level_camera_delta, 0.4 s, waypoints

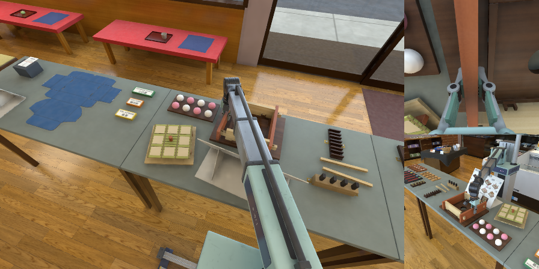R 139 827 761, -1 100 0, 93 1 -38, 15. Base. Camera 886, 0 79 61, 100 0 0

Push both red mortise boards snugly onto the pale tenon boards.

R502500499500499500485 B500500500
